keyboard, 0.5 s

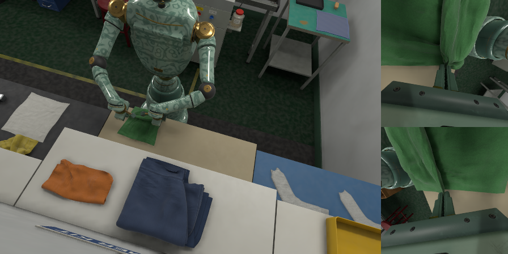R -279 1163 661, 7 97 24, -25 25 -93, 2. L -71 1167 636, 6 97 25, 26 -26 93, 3. Base. Camera 1198, 9 89 46, 99 -10 0

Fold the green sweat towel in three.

R> a2 r1 s8 z19 L> a2 r3 s7 z18
